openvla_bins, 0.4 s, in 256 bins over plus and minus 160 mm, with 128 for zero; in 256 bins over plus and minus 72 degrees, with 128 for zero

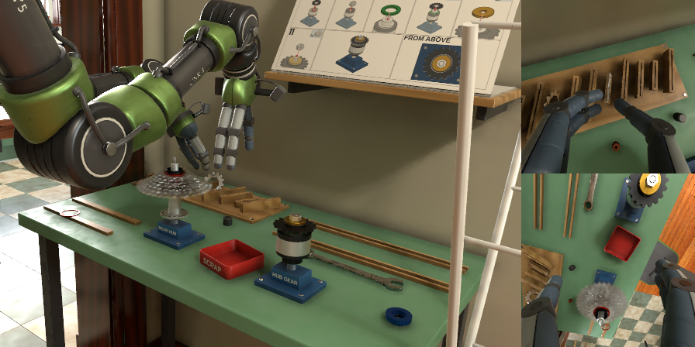R -42 -41 964, -5 96 28, -27 26 -93, 126, tips 0 -75 146, 12 74 147, -12 74 147. L -146 -27 1295, 35 80 49, 53 26 -81, 16, tips 0 17 145, 12 -16 147, -12 -16 147. Base. Camera 435, 5 -96 -28

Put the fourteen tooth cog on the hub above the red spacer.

128 128 128 128 128 128 255 128 128 128 128 128 128 128 128 128 132 135 132 128 129 128 32 128 128 128 128 128 128 128 128 128 128 128 128
